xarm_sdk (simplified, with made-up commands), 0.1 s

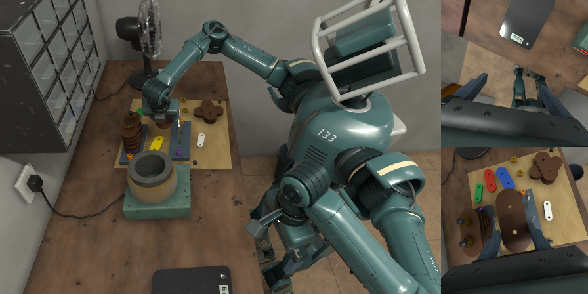R 483 -313 1080, -12 -46 -88, -96 27 -1, 57. L 329 248 1178, 0 -1 -100, 0 -100 1, 110. Base. Camera 562 462 1747, -25 -64 -72, -95 30 6
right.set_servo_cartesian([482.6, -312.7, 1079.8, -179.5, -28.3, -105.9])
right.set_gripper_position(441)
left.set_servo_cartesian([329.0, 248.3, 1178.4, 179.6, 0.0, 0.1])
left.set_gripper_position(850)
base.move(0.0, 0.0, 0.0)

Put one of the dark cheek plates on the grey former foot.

right.set_servo_cartesian([477.9, -313.8, 1079.9, -179.6, -28.4, -105.7])
right.set_gripper_position(368)
left.set_servo_cartesian([329.0, 248.4, 1178.4, 179.6, 0.0, 0.1])
base.move(0.1, 0.0, 0.0)
